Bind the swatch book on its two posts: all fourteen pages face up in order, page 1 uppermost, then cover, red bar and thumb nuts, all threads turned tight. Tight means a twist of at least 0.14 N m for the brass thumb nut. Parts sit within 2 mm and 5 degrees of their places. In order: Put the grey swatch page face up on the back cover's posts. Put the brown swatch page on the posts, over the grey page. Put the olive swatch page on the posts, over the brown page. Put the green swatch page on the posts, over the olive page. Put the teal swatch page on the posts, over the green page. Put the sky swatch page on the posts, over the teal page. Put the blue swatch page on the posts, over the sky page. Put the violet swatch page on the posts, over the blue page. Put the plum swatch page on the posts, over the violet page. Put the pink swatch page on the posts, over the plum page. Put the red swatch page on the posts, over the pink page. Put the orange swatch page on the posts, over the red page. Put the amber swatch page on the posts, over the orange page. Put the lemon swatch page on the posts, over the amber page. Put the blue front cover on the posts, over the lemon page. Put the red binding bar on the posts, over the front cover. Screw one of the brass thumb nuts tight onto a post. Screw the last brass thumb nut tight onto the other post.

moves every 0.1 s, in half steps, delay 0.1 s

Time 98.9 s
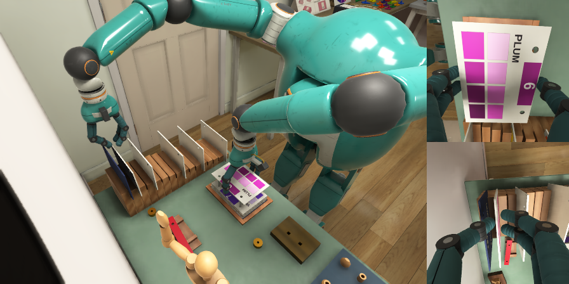C543 R428623384501600499579500561007t500487645i512512646m488511646e474552441 L520657376500600499422499437101t500561645i512443646m488443646e556555328

R500516500 L500510500
R502518499 L500510500
R502518499 L500512500
R500516500 L500512500
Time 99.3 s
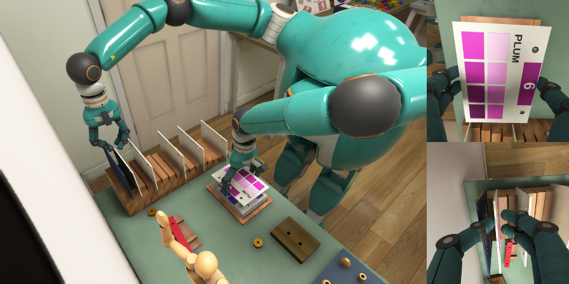C543 R429627384501600499579500561007t500487645i512512646m488511646e474554441 L520660376499600498422498437101t500561645i512443646m488443646e556557329

R500512500 L499510498
R501508502 L500508500
Rt500498501 L500504500
hold
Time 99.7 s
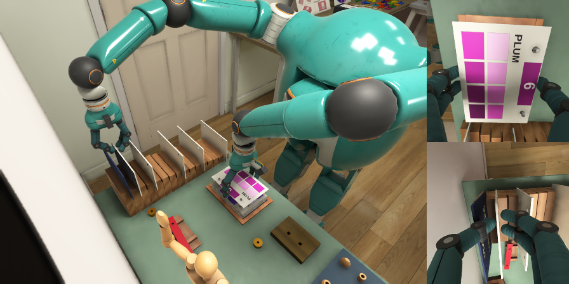C543 R429628384501600499579500561006t500488645i512512646m488511646e474554441 L520662376499600498422498437101t500561645i512443646m488443646e555558329

hold
R499502498t500503501i500496501m500496501 L500508500
Ri500496500 L500516500
Rt500504500i500495500m500496500 L500526500
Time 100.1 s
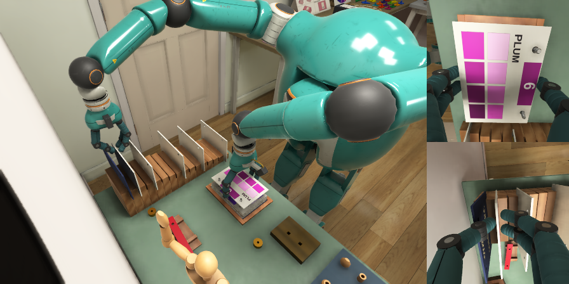C543 R429628384500600499579500561004t500489645i512511647m488510647e474554441 L520663376499600498422498437101t500561645i512443646m488443646e555558329

Rt500505500i500494500m500494500 L500530500
Rt500505498i500496499m500495498 L500526500
Rt500515492i500489494m500487494 L499516498
Rt500524485i500482490m500481489
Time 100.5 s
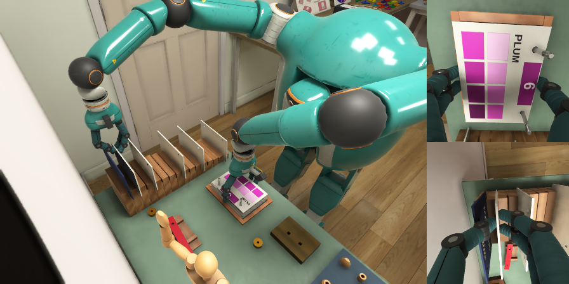C543 R429629384501600499579500561000t500492646i512507647m488507647e474554441 L520669376499600498422498437101t500561645i512443646m488443646e554563330

Rt500525484i500481489m500480489 L500504500
Rt500525485i500480490m500479489
hold
R500498500 Lt500496501i500504501m500503501
R500492500 Lt500499500i500501500m500501500
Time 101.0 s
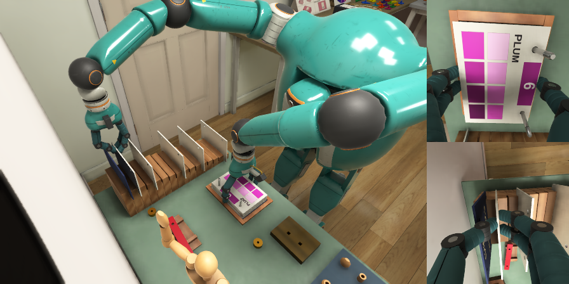C543 R429629384501600499579500561000t500493645i512507646m488507647e474554441 L520669376499600498422498437101t500561645i512443646m488443646e554563330

R500482500 Lt500501500i500499500m500499500
R504462495 L500500500t500502500i500498500m500498500
R507442490 L500496500t500503500i500497500m500497500
R514422478 L500486500t500504500i500495500m500495500
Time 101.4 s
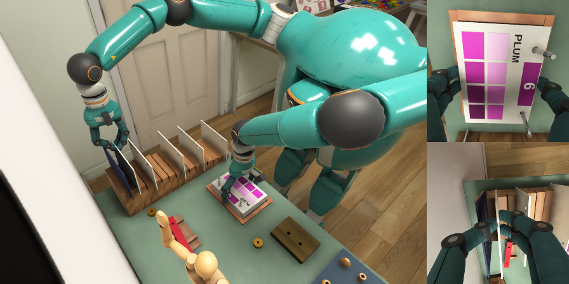C543 R429625384501600500579500561000t500493645i512507646m488507647e474552441 L520669376499600498422498437104t500563645i512442646m488442646e554563330

R524412471 L498474501498500504500t500507500i500490500m500490500
R531412468502502499500 L498458504494502509500t500505500i500492500m500492500
R537420469502502496500 L496446505489504515500t500502500
R548448478507502490500 L496440508483504522500
